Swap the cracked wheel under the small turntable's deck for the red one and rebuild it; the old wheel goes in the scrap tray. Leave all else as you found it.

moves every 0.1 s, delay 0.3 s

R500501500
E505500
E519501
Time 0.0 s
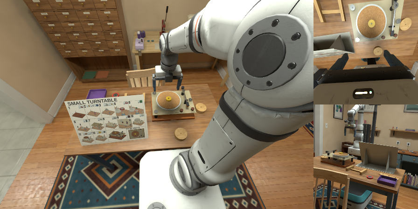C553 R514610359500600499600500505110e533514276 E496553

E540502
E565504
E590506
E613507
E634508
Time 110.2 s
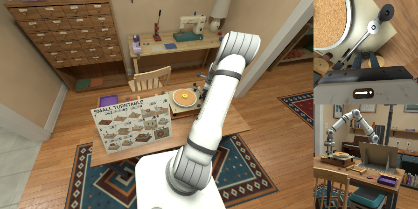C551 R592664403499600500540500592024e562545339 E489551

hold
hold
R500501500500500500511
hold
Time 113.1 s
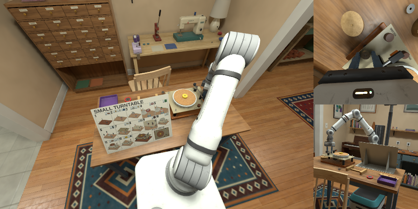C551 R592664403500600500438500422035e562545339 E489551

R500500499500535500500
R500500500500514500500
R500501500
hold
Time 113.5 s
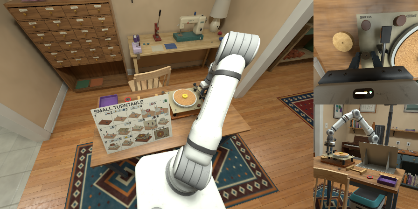C551 R592664403500600500401500484035e562546339 E489551

hold
hold
hold
R500501500500496500500
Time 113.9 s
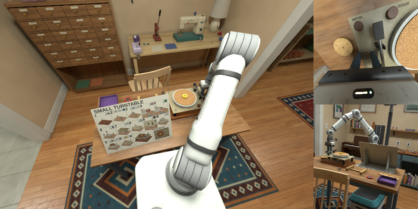C551 R592664403500600499400500496025e562545339 E489551

R500501500500475500490
R500501500500452500500
R500501500500440500500
R500501500500438500500
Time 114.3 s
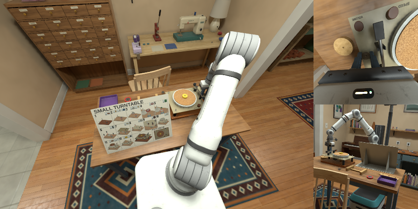C551 R592664403500600500400500490024e562545339 E489551

R500501500500438500500
R500501500500438500500
R500501500500438500500
R500501500500438500500
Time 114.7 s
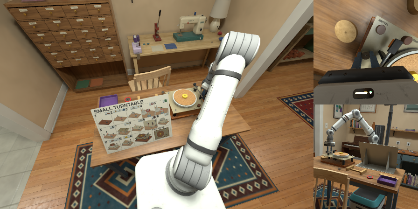C551 R592664403500600500441500419024e562545339 E489551

R500501500500438500500
R500501500500438499500
R500501499500437499500
R500501499500437500500
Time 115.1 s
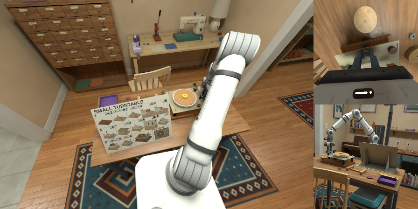C551 R592664403500600500516500401024e562545339 E489551

R500501499500438500500
R500501499500438499500
R500501499500438499500
R500501499500438499500
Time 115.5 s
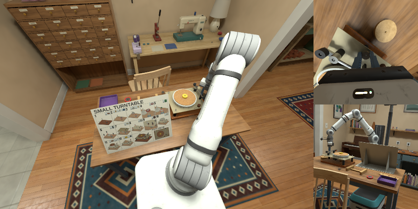C551 R592664403500600500592500461024e562545338 E489551

R500501499500438499500
R500501499500437499500
R500501499500437499500
R500501499500438499500
